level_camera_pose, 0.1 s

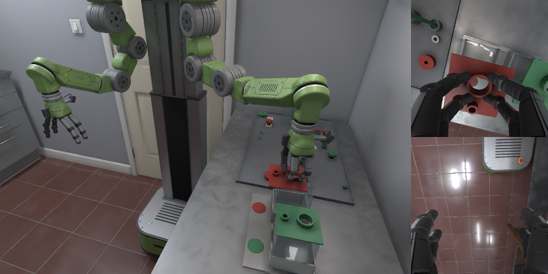R -552 482 820, 0 100 0, 95 0 -31, 126, tips 18 -74 147, 18 74 147, -18 74 147, -18 -74 147. L 255 473 566, 0 100 0, 0 0 -100, 23, tips 19 19 146, 18 -20 146, -18 -14 144, -18 13 145. Base. Camera 1454, -1 52 86, 100 1 0
R362621455500600500595500469126t500500500i500500500m500500500r500500500 L564618391500600500500500400023t500500500i500500500m500500500r500500500 B500500500

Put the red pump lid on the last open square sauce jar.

R362620455500600500595500469126 L569619392500600499499499400008t500482492i501525488m501512495r501488495
